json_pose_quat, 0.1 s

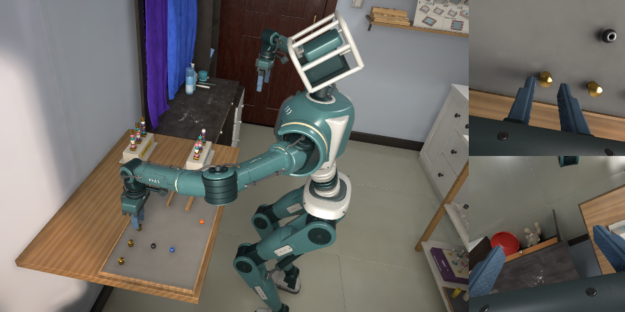R 302 -291 300, 0 0 -100, 0 100 0, 110. L 479 461 48, -1 0 -100, -19 98 0, 28. Base. Camera -13 1121 883, 23 -79 -57, -94 -34 10
{"right": {"position": [0.302, -0.291, 0.300], "rotation": [0.002, 0.000, -1.000, -0.002], "gripper": 0.110}, "left": {"position": [0.479, 0.461, 0.048], "rotation": [0.003, 0.094, -0.996, -0.001], "gripper": 0.028}, "base": [0.000, 0.000, 0.000]}

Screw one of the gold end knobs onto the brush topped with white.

{"left": {"position": [0.480, 0.459, 0.029]}}
